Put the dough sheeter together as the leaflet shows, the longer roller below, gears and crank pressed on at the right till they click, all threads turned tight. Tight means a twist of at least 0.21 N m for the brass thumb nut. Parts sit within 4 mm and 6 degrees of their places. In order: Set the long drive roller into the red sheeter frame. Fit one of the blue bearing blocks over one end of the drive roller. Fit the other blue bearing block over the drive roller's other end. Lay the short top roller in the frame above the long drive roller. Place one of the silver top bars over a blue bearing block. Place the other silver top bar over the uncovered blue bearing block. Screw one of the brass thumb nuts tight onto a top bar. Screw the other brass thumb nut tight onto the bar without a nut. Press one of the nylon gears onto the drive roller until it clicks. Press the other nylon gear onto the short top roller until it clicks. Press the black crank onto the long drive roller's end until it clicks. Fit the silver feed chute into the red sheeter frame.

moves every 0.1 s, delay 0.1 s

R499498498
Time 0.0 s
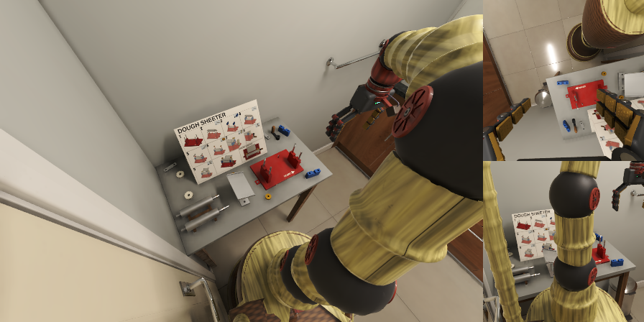C556 R598625368500600499405500469132e554527277

B501496500
B503487500
R501499500 B505474500
B507462499
B510451499
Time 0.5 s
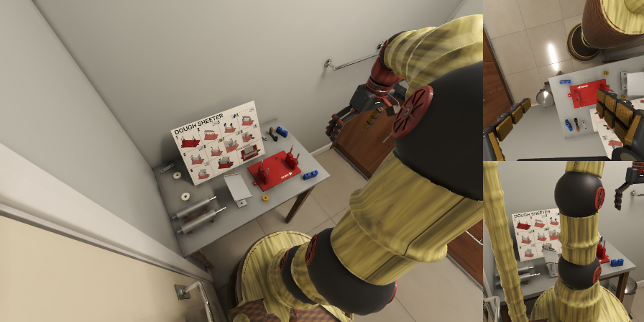C555 R599624368500600499405500469132e554527278

B512442499
B513436499
B513434499
B512435499
B511439499
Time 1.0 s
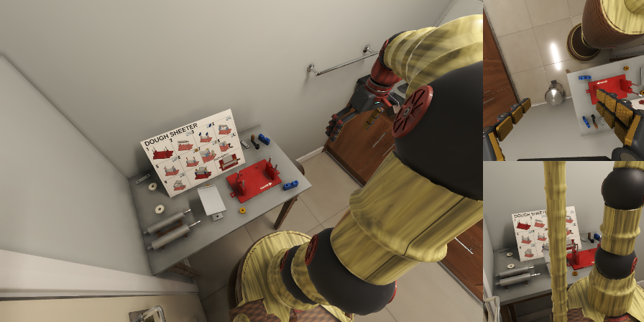C556 R598625368500600499405500469132e551527276

B510446499
B509455499
B507467499
B504480500
hold
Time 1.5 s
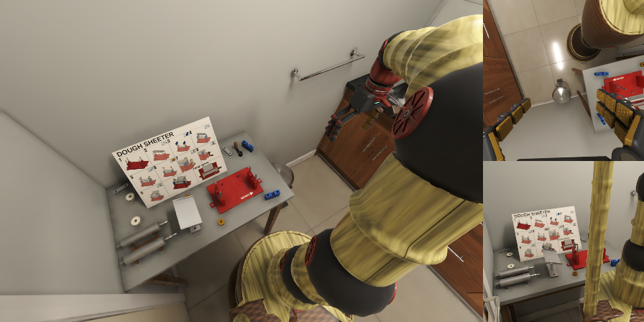C556 R597625367499600499405499469132e551527275

hold
hold
hold
hold
R492502496500502500460
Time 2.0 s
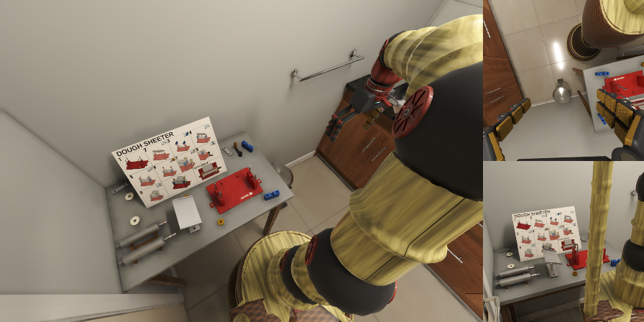C555 R598625368500600499405499469132e554527278

R479505489500504500460
R464509483500507500460
R455512479500508500500
R450515478500509500460
R450515478500510501460
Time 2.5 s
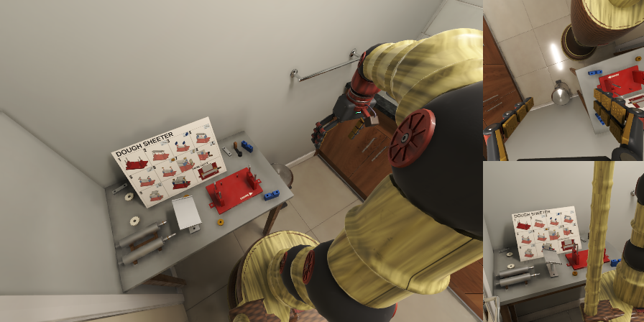C555 R583629361501600499402500479120e549526270

R450515478500510501460
R450515477500510502460
R449515477500510502460
R449514477500510502463
R449514477500510501500
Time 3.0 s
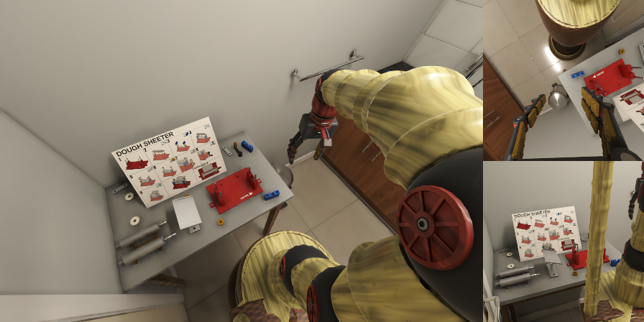C555 R558638351501600499400501497075e545526257

R449514477500510501500
R449514478500510502500
R450514478500510502500
R450514478500510502500
R449514477499510502500
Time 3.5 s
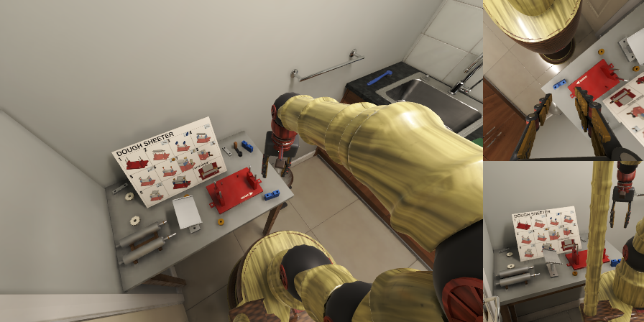C555 R529647338502600500401502517052e549528248

R449514477499511502500
R449514477499511502500
R450514477500510503500
R450514477500510503500
R450514477500510502500
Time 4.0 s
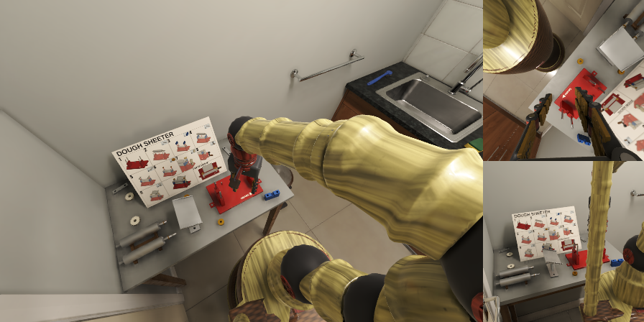C555 R503654327501600500406501535052e552528254

R449513478499510502500
R449514478499510502500
R449514478499510502500
R449514478499510502500
R450514477499511502500
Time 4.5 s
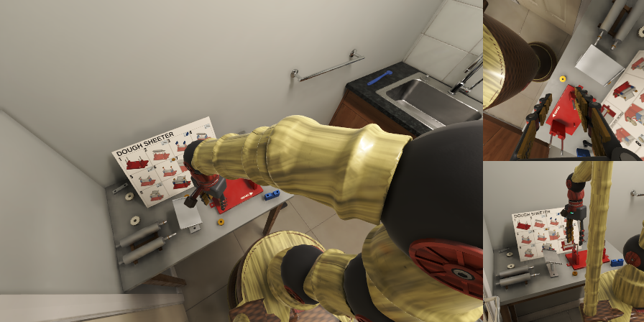C555 R480661317502600500413501549052e545528263

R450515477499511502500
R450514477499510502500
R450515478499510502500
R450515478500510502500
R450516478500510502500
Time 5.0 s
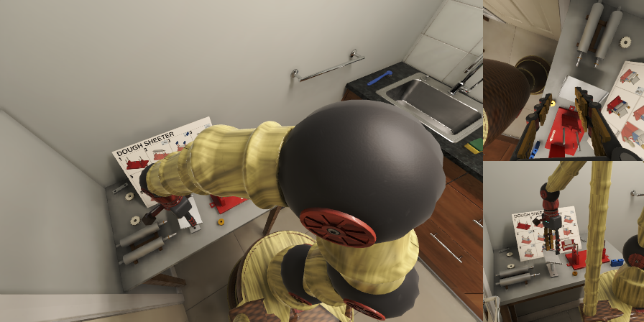C555 R455670305502600500424501565052e528531271

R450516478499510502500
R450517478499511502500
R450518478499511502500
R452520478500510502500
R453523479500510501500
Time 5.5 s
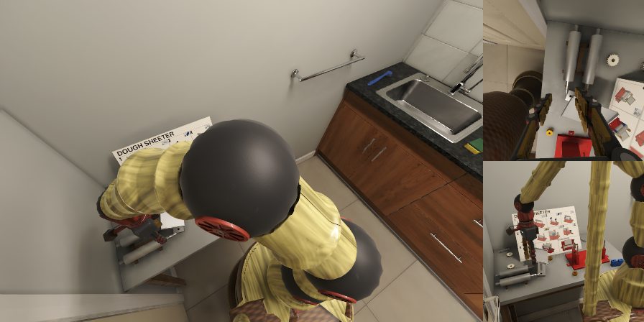C555 R429679294501600500437501578052e506538273

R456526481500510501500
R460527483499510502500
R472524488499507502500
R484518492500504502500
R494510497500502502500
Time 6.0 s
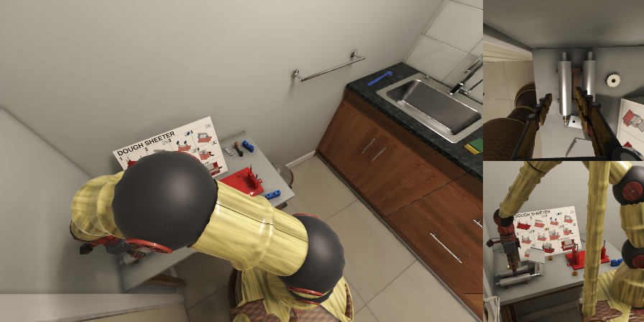C555 R411693286501600500449501586052e487549273

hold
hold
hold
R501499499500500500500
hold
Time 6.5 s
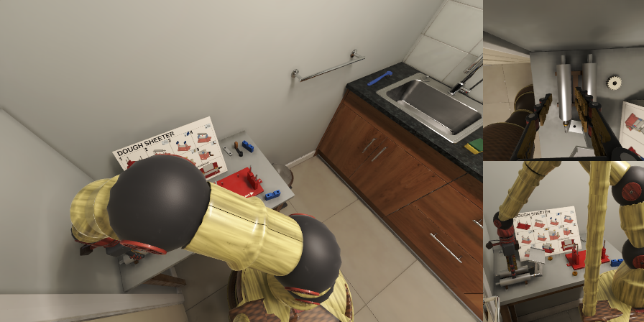C555 R409695286500600500450500587052e484551273

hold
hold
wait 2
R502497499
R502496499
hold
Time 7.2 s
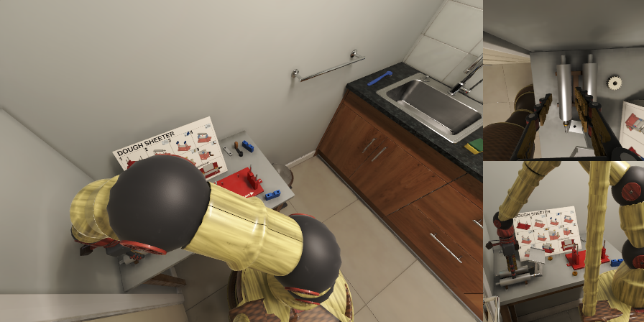C555 R410694286500600500450500587052e485551273

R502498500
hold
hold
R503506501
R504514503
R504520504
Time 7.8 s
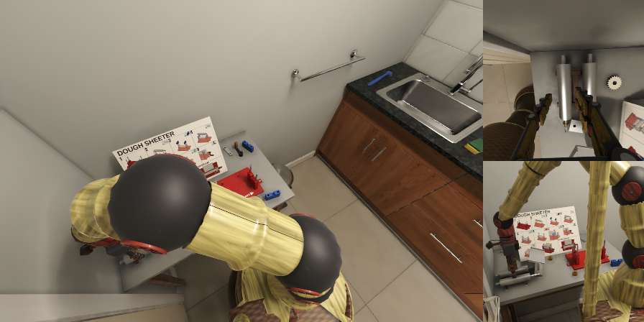C555 R410695286500600500450500587052e484551273

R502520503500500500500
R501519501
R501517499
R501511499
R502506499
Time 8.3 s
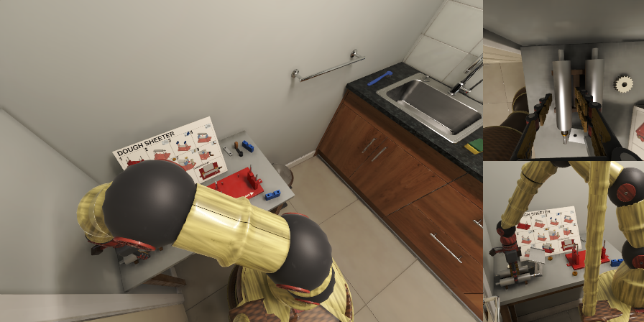C555 R411706287500600500450500587052e479557274

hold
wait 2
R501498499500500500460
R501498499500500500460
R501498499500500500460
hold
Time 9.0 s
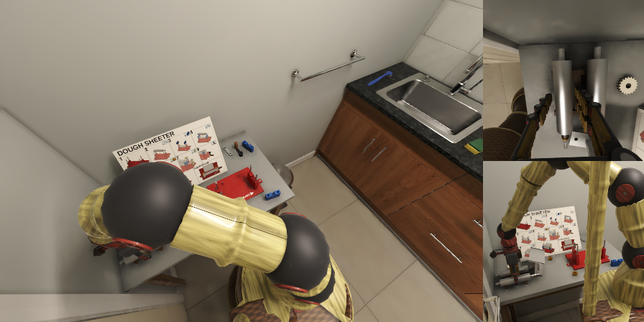C555 R411708287500600500450500587052e478558275

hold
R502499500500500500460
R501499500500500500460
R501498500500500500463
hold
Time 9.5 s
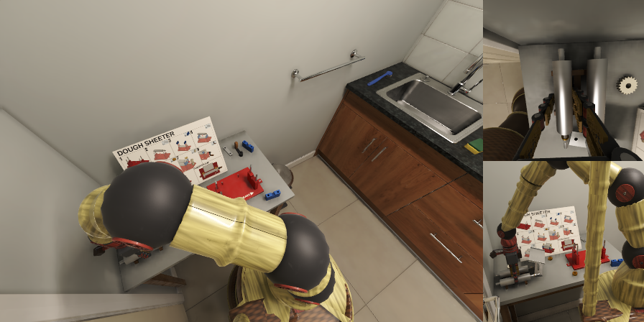C555 R411708287500600500450501587037e478558275

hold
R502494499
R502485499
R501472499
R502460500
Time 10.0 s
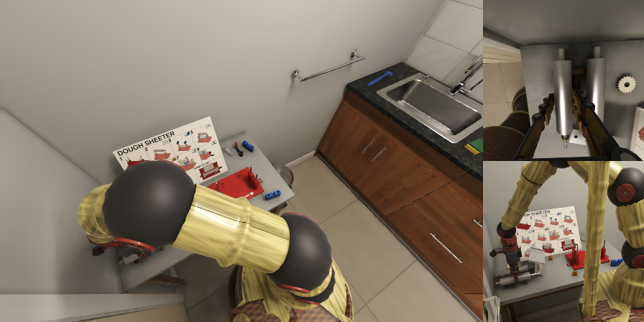C555 R411705287500600500450501587037e480556274

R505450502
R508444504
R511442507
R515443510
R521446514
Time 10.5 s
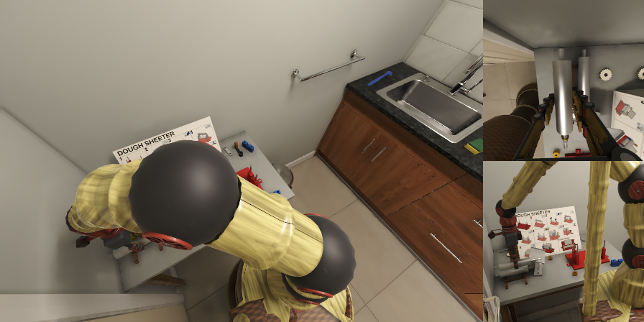C555 R414680289500600500450500587037e493545273

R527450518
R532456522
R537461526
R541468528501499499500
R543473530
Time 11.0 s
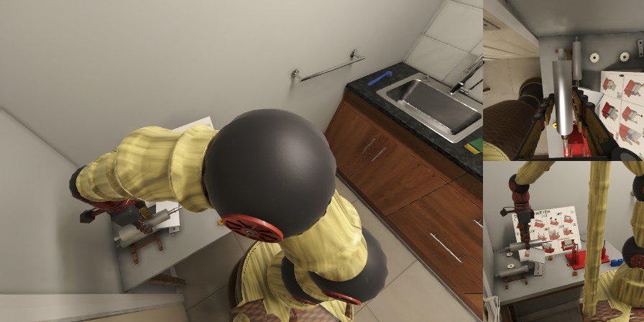C555 R429658300499600499450500587037e513534272

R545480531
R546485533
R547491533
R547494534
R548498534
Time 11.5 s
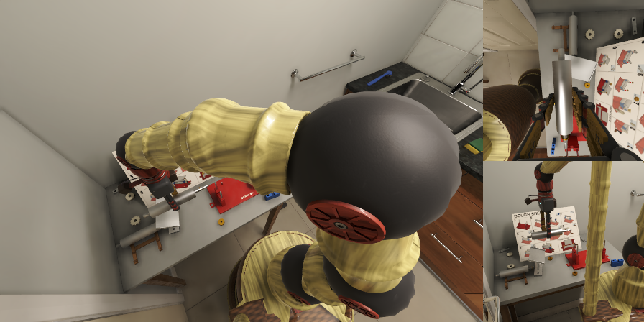C555 R453651318499600499449500586037e531529271

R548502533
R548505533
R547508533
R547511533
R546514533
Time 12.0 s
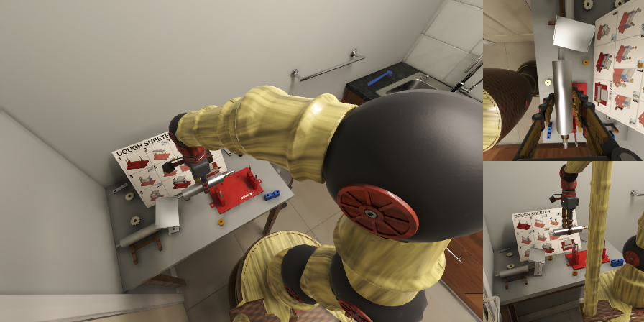C555 R474655333499600499449501586037e537529271

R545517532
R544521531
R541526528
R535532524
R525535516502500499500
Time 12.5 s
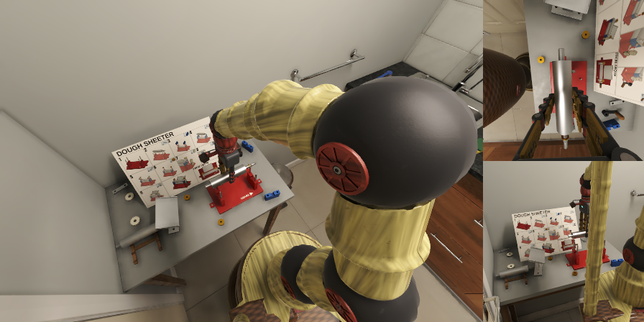C555 R494666349499600499450501586037e537531277

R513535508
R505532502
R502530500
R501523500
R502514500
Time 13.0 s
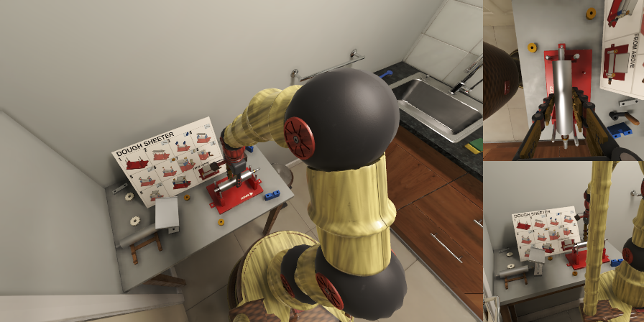C556 R499685352501600500449500586037e531537291

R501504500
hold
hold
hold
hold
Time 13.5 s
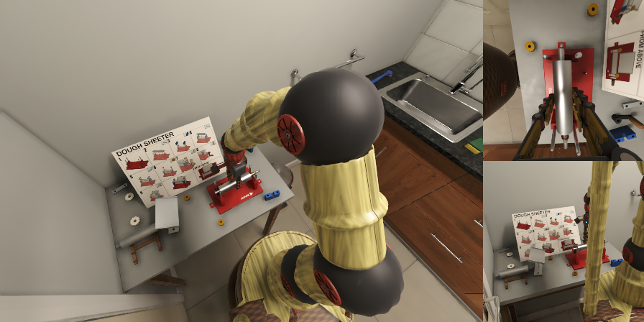C556 R499687352500600501449500586037e531537292

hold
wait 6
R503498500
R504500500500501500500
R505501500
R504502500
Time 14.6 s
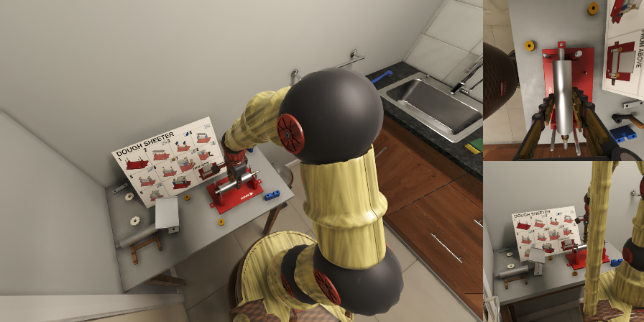C556 R499688352500600500450500587037e531537292

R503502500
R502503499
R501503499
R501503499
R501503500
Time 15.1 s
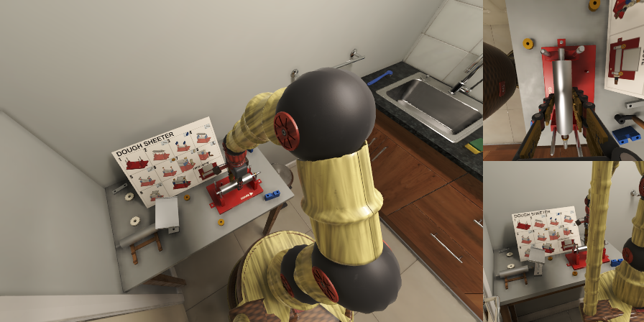C556 R500690352500600500450500587037e530538294

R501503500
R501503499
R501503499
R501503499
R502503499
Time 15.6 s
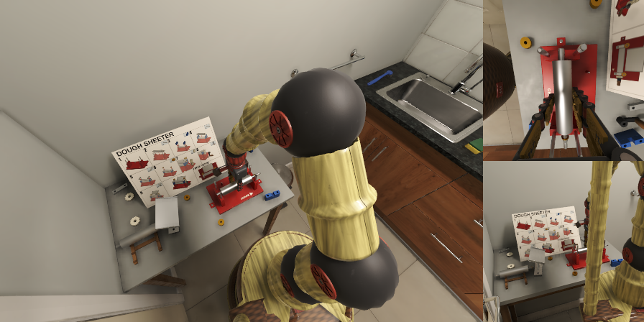C556 R500694352500600500450500587037e529540296

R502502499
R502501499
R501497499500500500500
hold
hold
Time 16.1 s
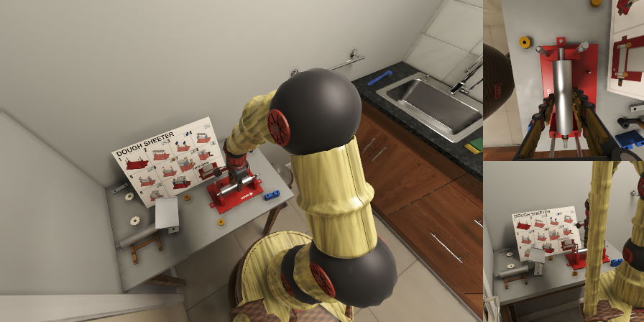C556 R500695353500600500450500587037e528540297

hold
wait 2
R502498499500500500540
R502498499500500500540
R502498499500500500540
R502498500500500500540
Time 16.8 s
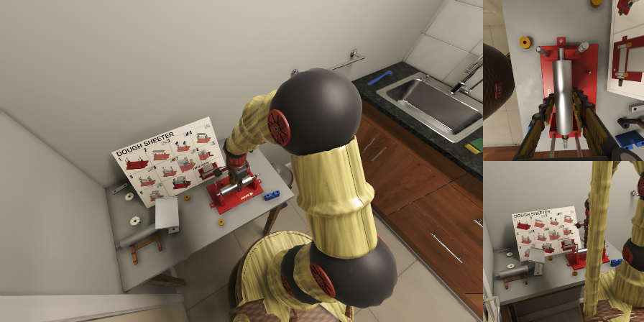C556 R500695352500600500450500587038e529540297

R501499500500500500540
R501499499500500500535
hold
hold
hold
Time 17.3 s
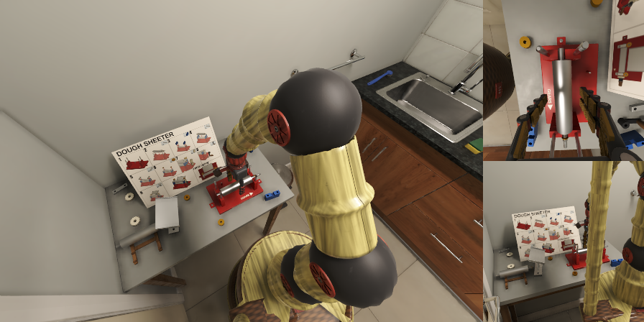C556 R500695352500600500450500587077e528540297

hold
hold
R501498500
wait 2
R501496499
R501487499
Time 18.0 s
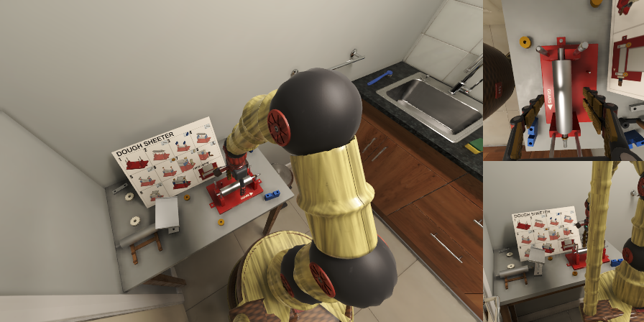C556 R500694353500600500450500587086e528540297

R502476500
R502463503500498500500
R503454508500496500500
R505453520500495500500
R507458531500495500500
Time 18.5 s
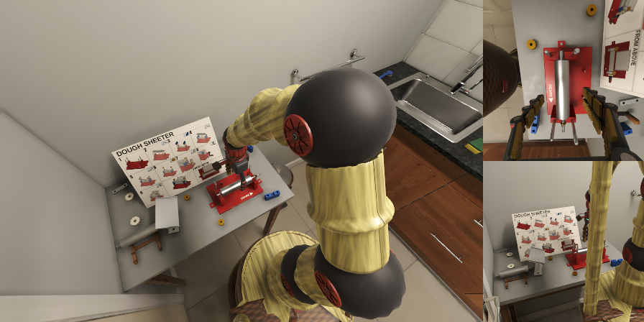C556 R500681354500600501448499585086e533535289

R510470543499495500500
R511482550499495499500
R513494554500495499500
R513502554501494500500
R513509552501494500500
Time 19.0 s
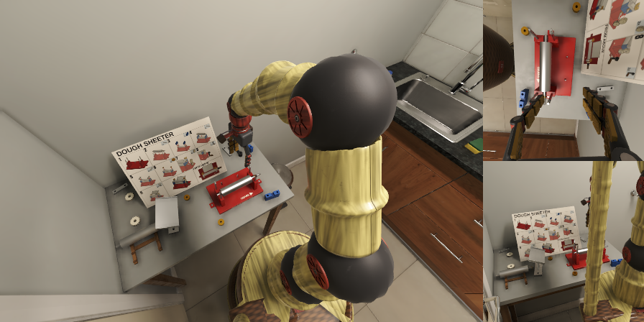C556 R504668376500600499440500580086e534536297

R513514551501495500500
R512518550501495499500
R512522549502495500500
R511526547502495500500
R511530544502495500500
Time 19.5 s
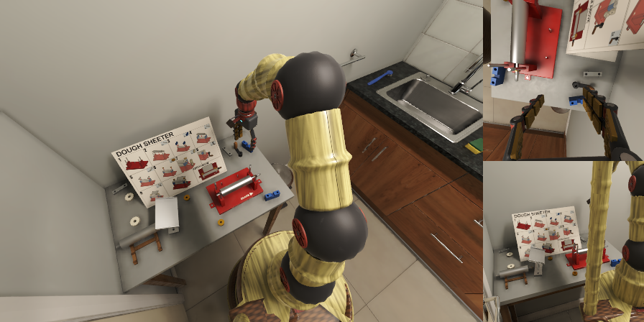C556 R510676402500600499433501574086e532546318

R509534538501495500500
R508536531501495500500
R505531519502496500500
R503522509
R501510501
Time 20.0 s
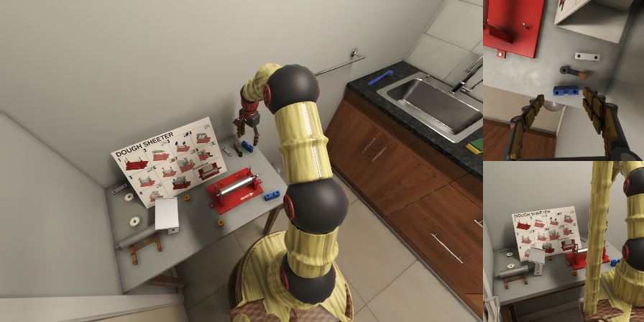C556 R514694419500600499427501568086e531561335

hold
R500499499
hold
hold
hold
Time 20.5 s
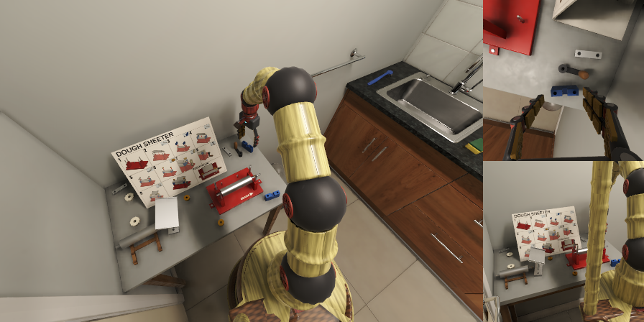C556 R514697420500600500427500568086e531563337

hold
hold
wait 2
R500498498
hold
hold
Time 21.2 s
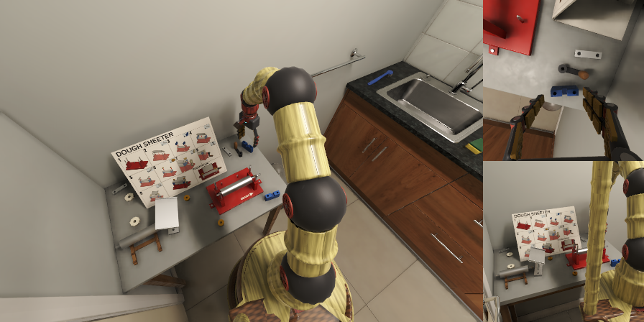C556 R514697420500600500427500568086e531563337

hold
R500508500500499500500
R499517501499499500500
R499524501
R499522501
R500515499
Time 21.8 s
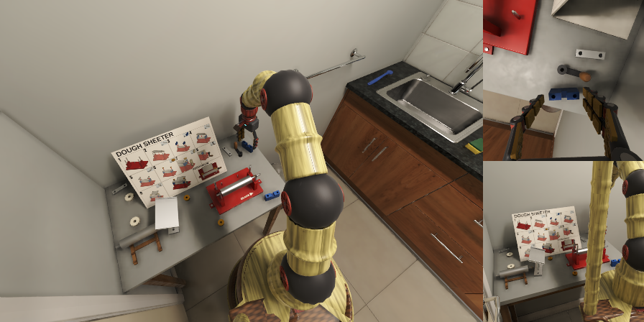C556 R513704420500600499426501567085e530568341

R501507498
R501501499
hold
hold
hold
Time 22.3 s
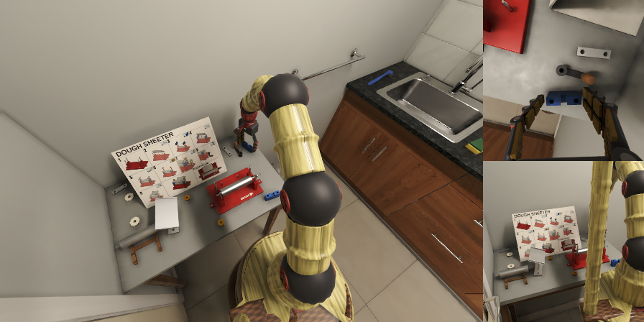C556 R513708420500600499426500567086e530569342

R501498499500500500460
R501498499500500500460
R501498499500500500460
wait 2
R500498499500500500460
R500498499500500500460
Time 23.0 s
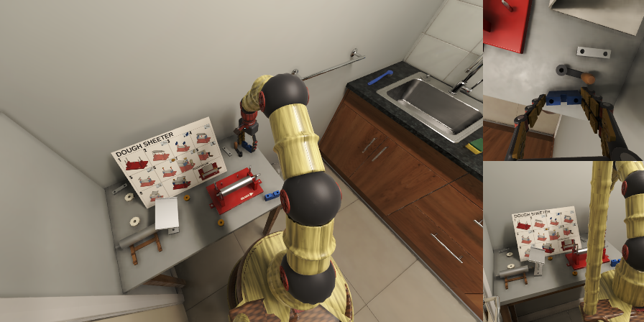C556 R513708420500600499426501567074e530569342

R500499499501500500490
R501499499501500500490
R501499499500500500490
R501493498
R501482498
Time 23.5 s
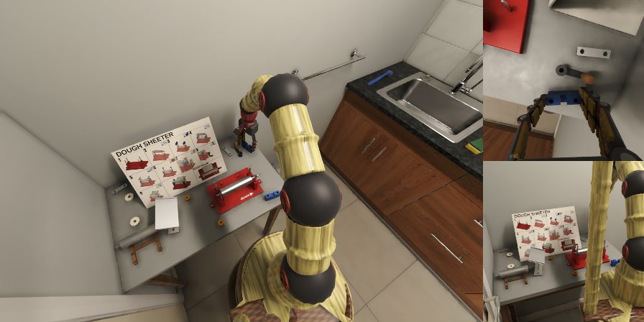C556 R513708420500600500426500567072e530569342

R501467494501502500500
R501454487500504500500
R502450477500506500500
R503450470499506500500
R503455463499506500500
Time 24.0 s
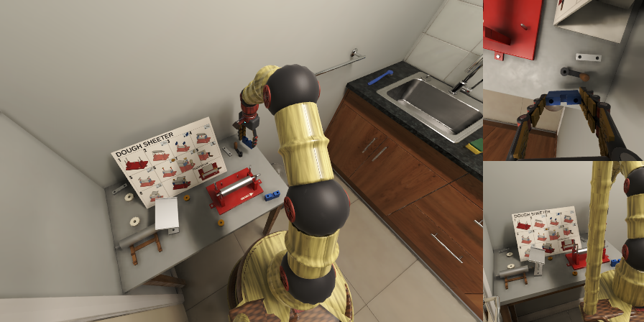C556 R514691415500600501429500571071e531558332

R503458460499506500500
R504462456499507500500
R504464453499507500500
R504468451499506500500
R504471449498506500500
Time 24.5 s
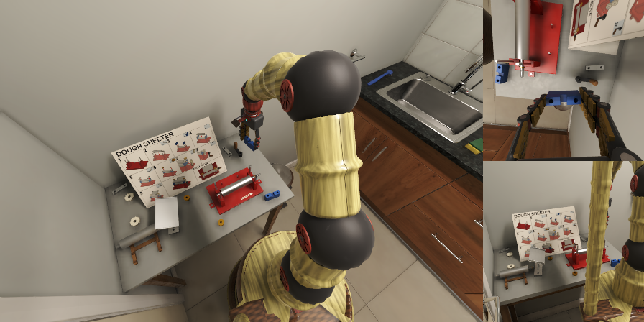C556 R515671396500600501438499578071e535541310

R505475447498506500500
R505480446499506500500
R505491450499506500500
R505505457499505500500
R503514471498504500500
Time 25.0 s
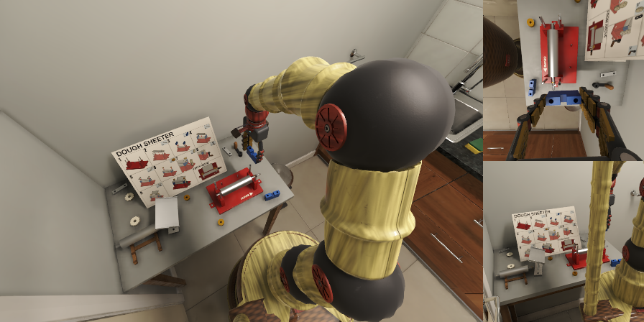C555 R517660368500600502447499585071e540531283

R502514486
R501508497
hold
hold
hold
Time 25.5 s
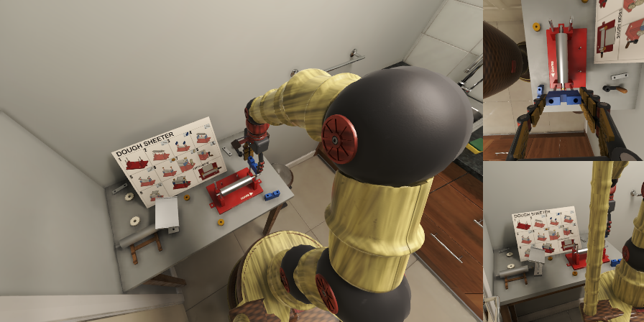C556 R518666363500600500450500586071e540532283

hold
R501499499
hold
hold
hold
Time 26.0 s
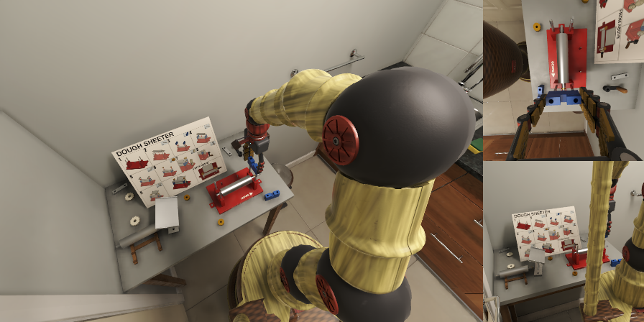C556 R518666363500600500450500586071e540532283

hold
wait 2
R501500500
R501502500500501500500
R500503500
R500504500
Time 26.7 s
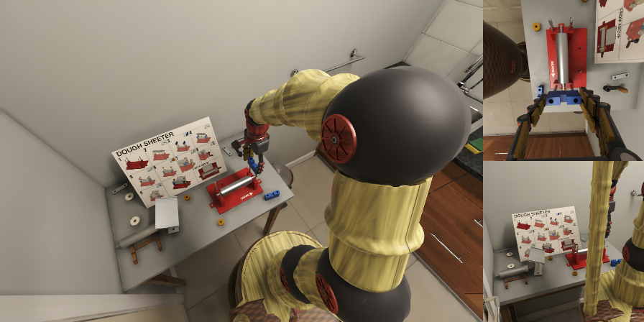C556 R518667363500600500450500587071e540532283

R501504500
R502504499
R501504499
R501504499
R501505499
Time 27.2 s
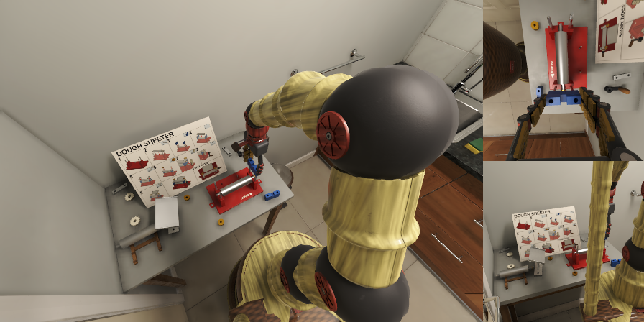C556 R518669363500600500450500587071e540533285

R501505499
R501505499
R501504499
R501504499
R501504499
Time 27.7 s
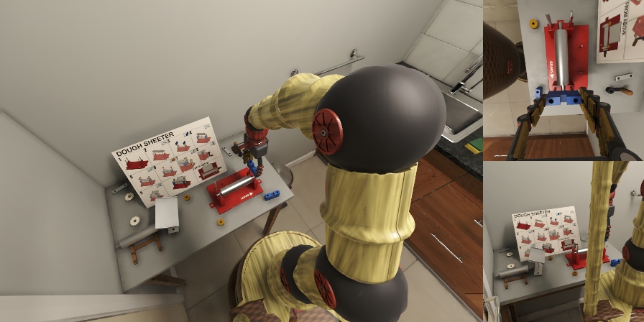C556 R518673363500600500450500587071e539533287

hold
hold
hold
R502500499
R502506500499500500500
R501514500
